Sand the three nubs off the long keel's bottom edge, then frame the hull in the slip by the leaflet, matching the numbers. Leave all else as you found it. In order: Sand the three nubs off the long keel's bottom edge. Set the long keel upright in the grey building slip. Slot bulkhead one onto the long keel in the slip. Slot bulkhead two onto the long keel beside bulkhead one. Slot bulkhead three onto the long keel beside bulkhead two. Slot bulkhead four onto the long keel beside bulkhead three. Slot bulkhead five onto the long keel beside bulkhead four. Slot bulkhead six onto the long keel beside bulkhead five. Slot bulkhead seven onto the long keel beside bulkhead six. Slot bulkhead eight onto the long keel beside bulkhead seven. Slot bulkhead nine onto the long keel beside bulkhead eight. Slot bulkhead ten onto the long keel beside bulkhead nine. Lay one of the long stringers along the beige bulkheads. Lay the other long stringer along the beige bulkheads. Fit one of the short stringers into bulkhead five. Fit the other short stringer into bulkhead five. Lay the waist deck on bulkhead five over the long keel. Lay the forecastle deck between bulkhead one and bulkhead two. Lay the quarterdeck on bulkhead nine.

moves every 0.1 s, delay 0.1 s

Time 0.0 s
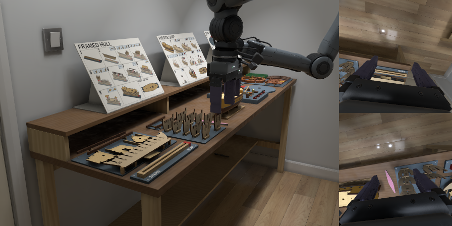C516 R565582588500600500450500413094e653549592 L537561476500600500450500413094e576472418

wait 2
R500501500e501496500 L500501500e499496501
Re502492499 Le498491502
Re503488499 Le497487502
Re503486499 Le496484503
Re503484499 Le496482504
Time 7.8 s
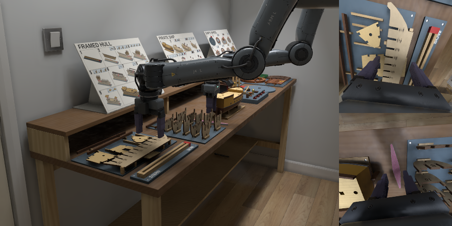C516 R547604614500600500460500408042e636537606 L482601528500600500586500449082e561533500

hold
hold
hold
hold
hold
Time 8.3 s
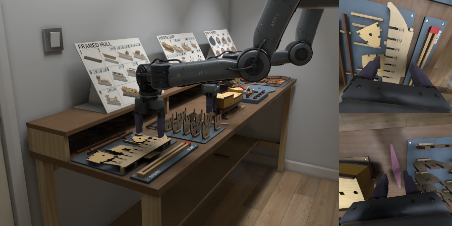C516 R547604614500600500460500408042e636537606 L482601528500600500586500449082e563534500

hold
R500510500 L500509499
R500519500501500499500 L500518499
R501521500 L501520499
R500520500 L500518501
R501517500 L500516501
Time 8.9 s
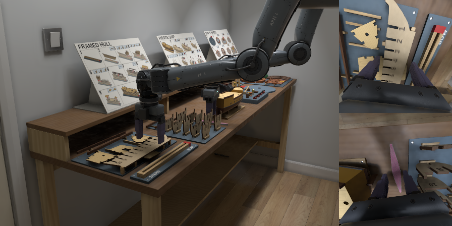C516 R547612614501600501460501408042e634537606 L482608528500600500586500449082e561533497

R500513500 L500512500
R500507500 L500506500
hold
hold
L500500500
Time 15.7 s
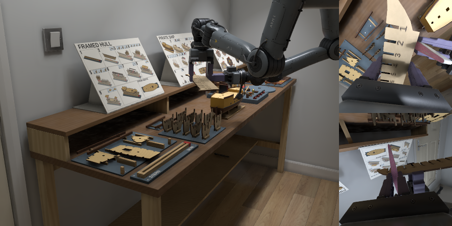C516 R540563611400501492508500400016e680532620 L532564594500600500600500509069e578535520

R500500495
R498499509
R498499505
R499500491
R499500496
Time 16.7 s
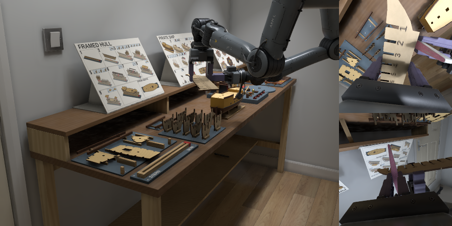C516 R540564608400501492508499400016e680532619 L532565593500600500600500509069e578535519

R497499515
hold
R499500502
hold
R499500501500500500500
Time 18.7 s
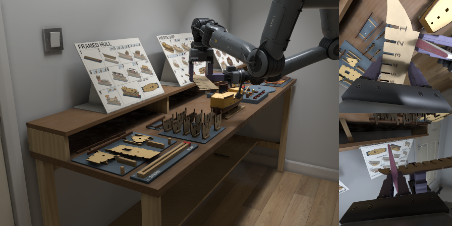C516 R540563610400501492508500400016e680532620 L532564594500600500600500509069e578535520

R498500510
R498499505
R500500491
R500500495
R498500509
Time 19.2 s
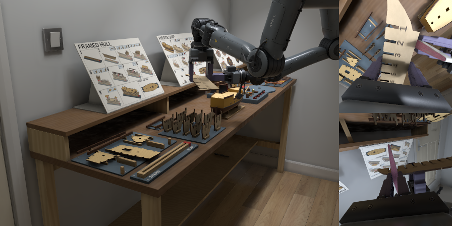C516 R541563608400501492508500400016e680532619 L532564593500600500600500509069e578535520

R498500504
R500500491
R499500495
R498500510
R498499505
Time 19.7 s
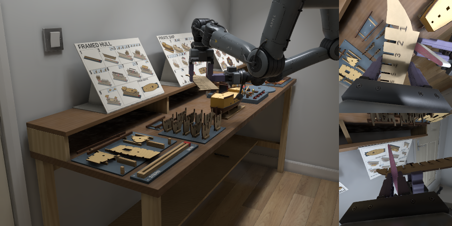C516 R540564609400501492508499400016e680532620 L532564593500600500600500509069e578535520

R500500491
R499500495
R498500509
R499499505
R500500492
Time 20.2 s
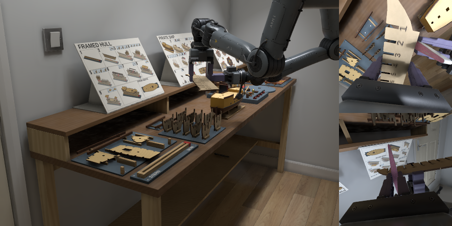C516 R540563611400501491509500400016e680532620 L532564594500600500600500509069e578535520

R499500496
R498500509
R498499504
R500500491
R499500495
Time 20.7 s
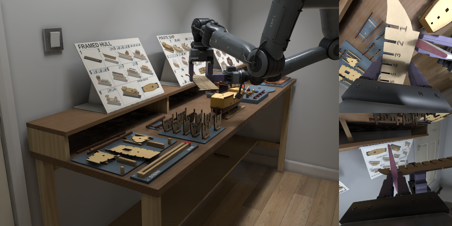C516 R540563609400501492508500400016e680532619 L532564593500600500600500509069e578535520

R498500509
R498499505
R501500490
R510500484
R517500487
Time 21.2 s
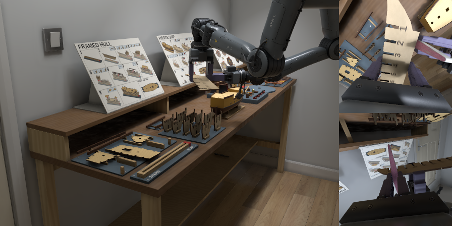C516 R542563607400501492508500400016e682532618 L532564593500600500600500508069e578535520

R515500478
R508500462
R503500455
R503501458e499502480
R501500468
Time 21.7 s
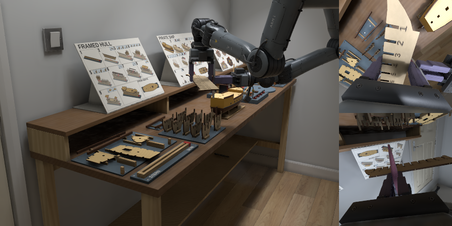C516 R547563588400501492508500400016e685532609 L532564594500600500600500509069e578535520

R497500479
R492500489
R489500495
R492500491
R497500486
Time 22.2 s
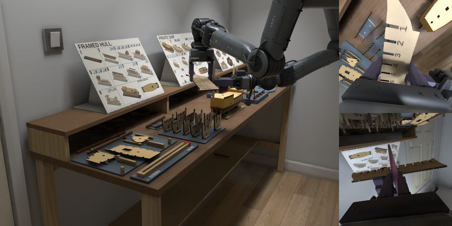C516 R543563581400501492508500400016e681534604 L532564594500600500600500509069e578535520

R499500496
R498500511
R498499505
R499499491
R499500495
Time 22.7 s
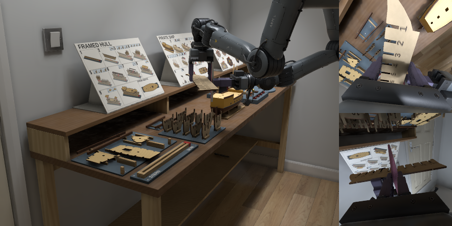C516 R543563580400501492508500400016e681534604 L532564594500600500600500508069e578535520

R498500509
R499500505
R500499492
R499500496
R498500509
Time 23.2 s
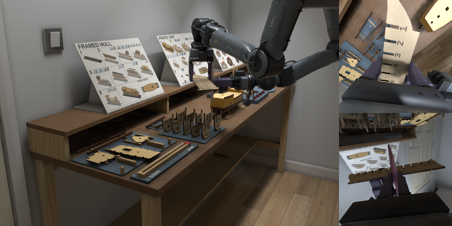C516 R543563579400501492508499400016e681534604 L532564593500600500600500508069e578535520

R498500505
R499500491
R499500495
R498500509
R499500505
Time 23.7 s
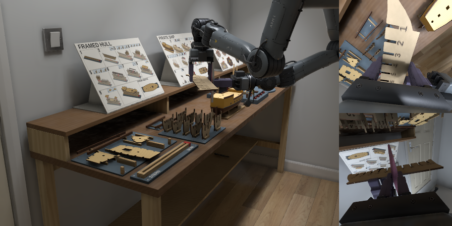C516 R543563579400501492508499400016e681534604 L532564594500600500600500508069e578535520

R499499492
R499500496
R498500511
R498500514
hold
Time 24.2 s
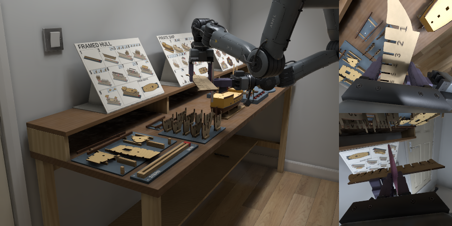C516 R543563582400501491509500400016e681534606 L532564594499600501600500508069e578535520

hold
hold
R499499492
R500499485
R499500494
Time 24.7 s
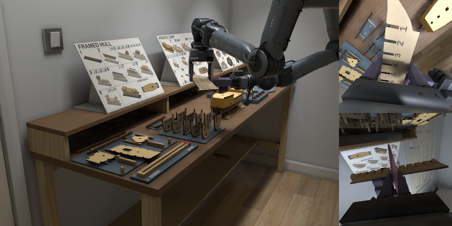C516 R543563580400501492508500400016e681534604 L532564594500600500600500508069e578535520

R498500509
R499500505
R500499491
R499500496
R498500510
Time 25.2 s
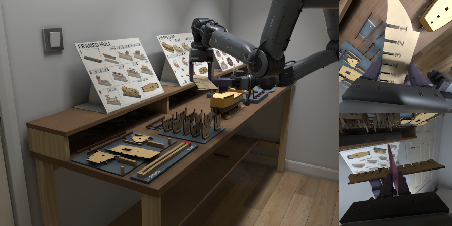C516 R543563578400501492508499400016e681534603 L532564593500600500600500508069e578535520

R498500505
R500500490
R499500495
R498500510
R498500505
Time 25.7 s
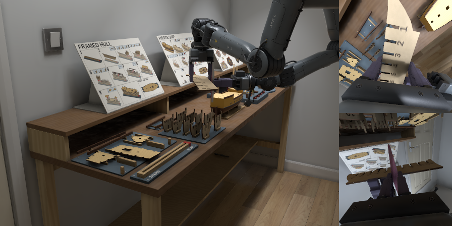C516 R543563580400501492508499400016e681534604 L532564594500600500600500508069e578535520

R500500491
R500500495
R498500509
R498500504
R499499491
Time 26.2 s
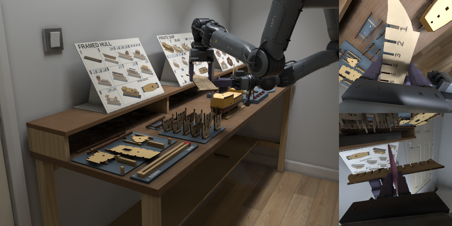C516 R543563581400501491509500400016e681534604 L532564594500600501600500508069e578535520

R499500496
R498500510
R499500505
R500500491
R499500495
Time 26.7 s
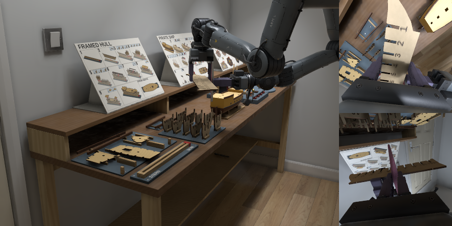C516 R543563579400501492508500400016e681534603 L532564594500600500600500508069e578535520

R498500509
R498500505
R500499491
R500500495
R498500510
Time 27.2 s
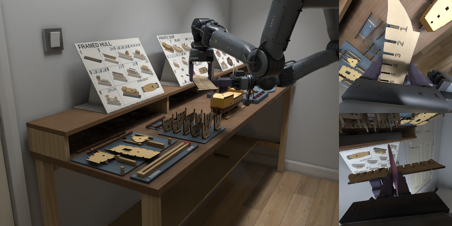C516 R543563578400501492508499400016e681534603 L532564593500600500600500508069e578535520

R498500505
R500499491
R500500495
R498500509
R498500505
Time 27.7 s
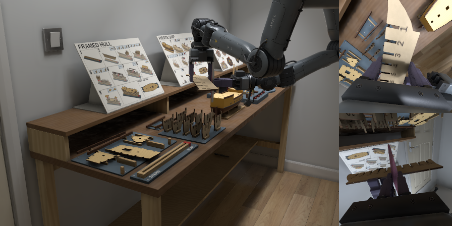C516 R543563579400501492508499400016e681534604 L532564594500600500600500508069e578535520

R500500491
R500500496
R498500510
R498499505
R501500488
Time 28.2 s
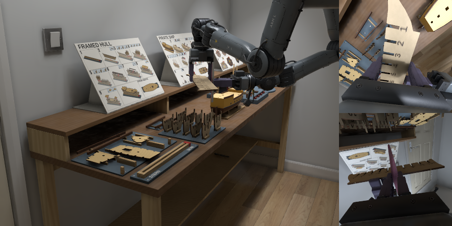C516 R543563581400501492508500400016e681534604 L532564594500600500600500508069e578535520

R506501476
R509503474500500502500
R508504466500500504500
R505504458499500504500
R500504465499500503500
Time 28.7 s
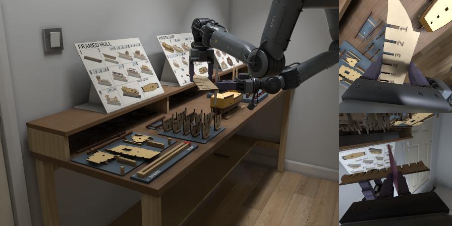C516 R546565566400497492508500400016e680533595 L532564594500600500600500509069e578535520

R496502478500500502500
R495500483
R496500483
R497500497
R497499511
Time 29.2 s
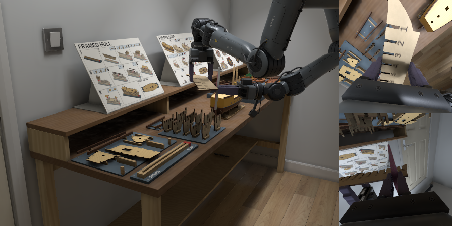C516 R545565554400494492508499400016e677533589 L532564593500600500600500508069e578535520

R499499505
R500499491
R499499496
R498500510
R499500505
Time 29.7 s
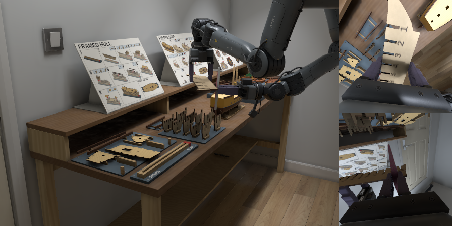C516 R544565556400494492508499400016e677534590 L532564593500600500600500507069e578535520

R500499490
R500499495
R498500510
R499500505
R500499490
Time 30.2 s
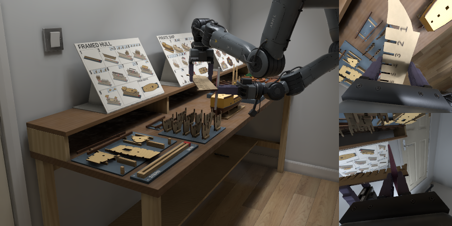C516 R544565557400494492508500400016e677534590 L532564594500600500600500507069e578535520

R500499495
R498499510
R498500505
R500500490
R500499495
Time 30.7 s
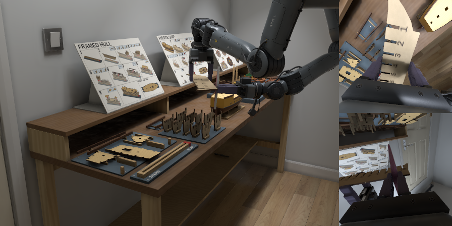C516 R544565556400494492508500400016e677533589 L532564594500600500600500507069e578535520

R498499511
R498500515
hold
hold
hold
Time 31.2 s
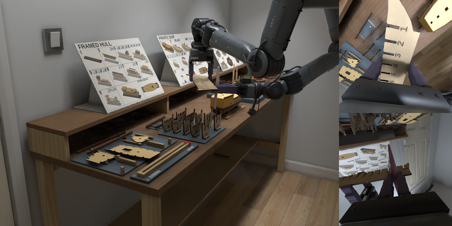C516 R544565558400494492508500400016e678534591 L532564594500600500600500508069e578535520

R499499491500501501500
R499500484
R499500493
R498499509500500500500
R499499504
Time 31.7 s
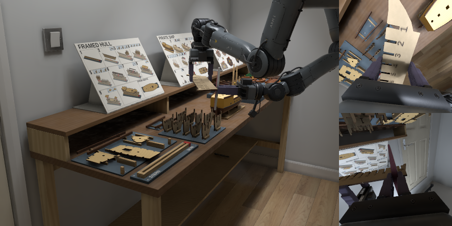C516 R544565557400494493507500400016e677534590 L532564594500600500600500507069e578535520

R499500491
R499500495
R499499509
R499499505
R499499491
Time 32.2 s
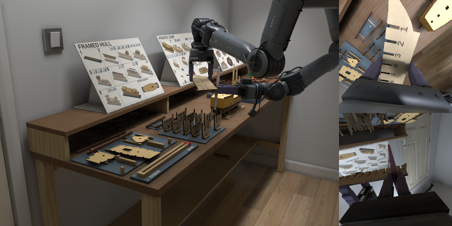C516 R544564557400494493507500400016e677533590 L532564594500600500600500507069e578535520

R499500495
R499500510
R499500505
R499499491
R499499495
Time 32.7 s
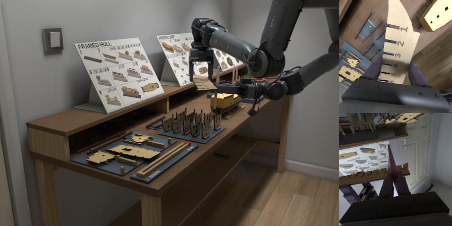C516 R544564556400493493507500400016e677533589 L532564594500600500600500507069e578535520

R499499509
R499500505
R499500491
R499499495
R499499509
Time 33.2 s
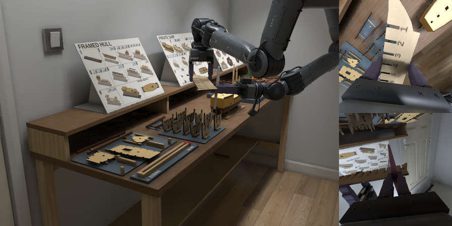C516 R544564554400494493507500400016e677533589 L532565593500600500600500507069e578535520

R499499505
R499500491
R499500495
R499500509
R499499504
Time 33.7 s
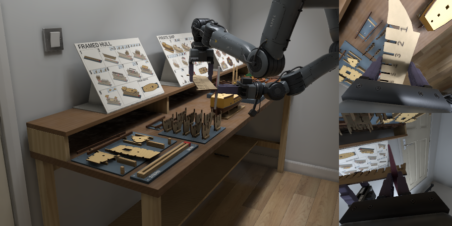C516 R544564555400494493507499400016e677533590 L532564593500600500600500508069e578535520

R499499491
R499499495
R499500509
R499500504
R499499491
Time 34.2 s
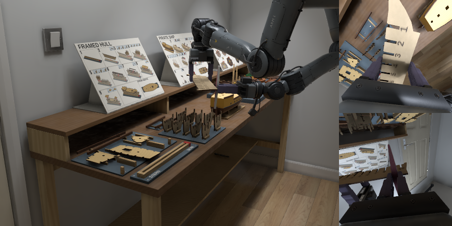C516 R544564557400494493507500400016e677533590 L532564594500600500600500508069e578535520

R499499496
R499500509
R499500504
R499499491
R499499496
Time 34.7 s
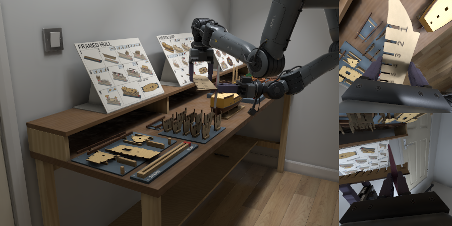C516 R544564556400494493507500400016e677533589 L532564594500600500600500507069e578535520

R499500509
R499500504
R499499490
R499499495
R499499510
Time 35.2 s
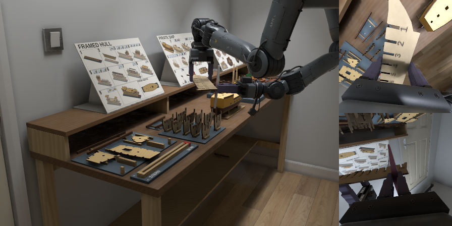C516 R544563554400493493507499400016e677533588 L532564593500600500600500507069e578535520

R499500505
R499499490
R499499495
R499500511
R498500515
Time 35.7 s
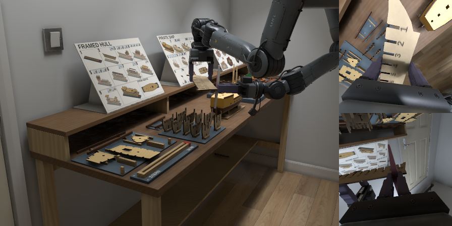C516 R544563557400494493507500400016e678533590 L532564594500600500600500508069e578535520

R498499506
hold
hold
R508502503500502496500 L492500496500503502500
R517503505499503490500 L483500491501507505500
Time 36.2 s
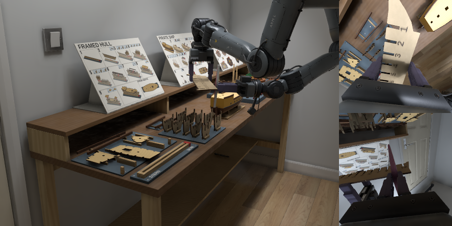C516 R544563558400494493507500400016e679533590 L532564594499600500600501507069e577535519

R521505509497503485500 L476500488502512507500
R519505516497504483500 L471500487502515509500
R513504524497505482500 L468499486502516510500
R506503530497505482500e511495503 L469499486502516510500
R499504536497504482500e502500505 L471500486502516510500
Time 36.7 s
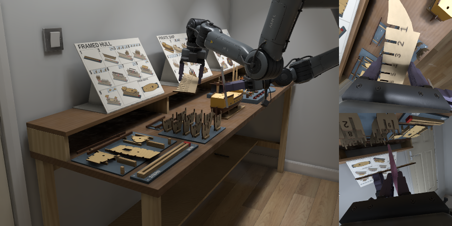C516 R553565567403524500498494400016e691528590 L517564587485599506597516482069e574536511

R495505538497504482500e495503503 L474501486502516510500
R494507536497504482500 L479504485502516509500
R493508533497504482500 L484506486503515510500
R492509531497505481500 L489506489505509513500
R491510530497505481500 L493505490507504515500
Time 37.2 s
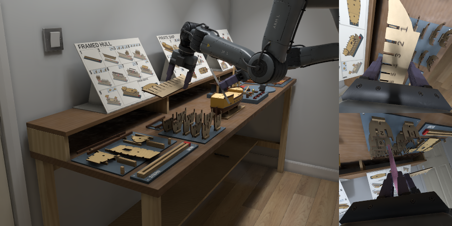C516 R551569587417556505488490401016e684531590 L505566579469593517583536457069e574537497

R490511529497504481500 L496504492509502516500
R490513530497504481500 L499505495510501516500
R490513528497504482500 L500506494510500515500e450466445
R492514526497504482500 L502507493510500515500e457467463
R495517523497504482500 L505508492510500516500
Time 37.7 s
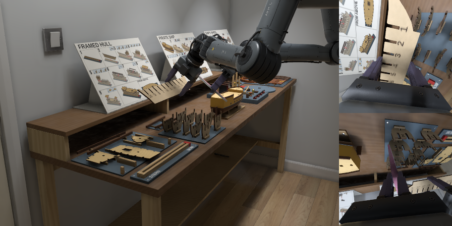C516 R545576603442581506477491403016e664537592 L504569575444576533567565463069e553524468

R497520521497504482500 L505508490509499516500
R499524517497505482500 L505507489509499517500
R501529514497505481500 L507508491509499517500
R504533510497504481500 L508508491509499517500
R506534506497504482500 L508507491509500517500
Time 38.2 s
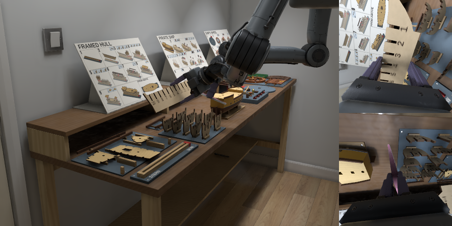C516 R544589612474596504466495406016e645538601 L507574570424548544543588477069e553523466

R507535503497504483500 L509507491510500516500
R506536503497504484500 L509507491510499516500
R504537503498502490500 L509506492509500517500
R502536502 L509506492509500516500e525513511
R501528500500500500500 L509505492508500513500e527512509
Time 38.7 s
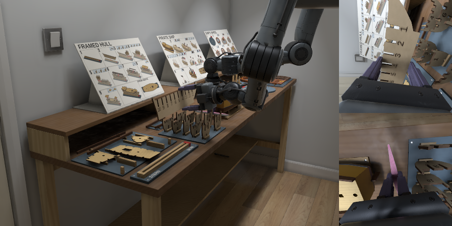C516 R547610614500600500460500408016e632536600 L512577566414513550512599494069e565530470

R501518500 L507504494506500509500e524510507
R499508501 L502502497503500505500e514505504
R500502500
hold
hold
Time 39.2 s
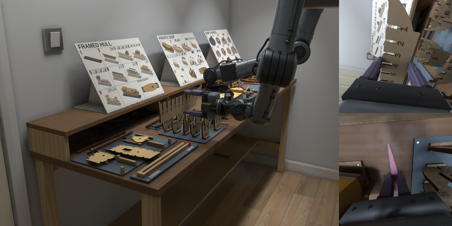C516 R548616614500600500460500408016e631536599 L514579563414500550501600502069e572532472

R500500500500500500516
hold
hold
hold
hold
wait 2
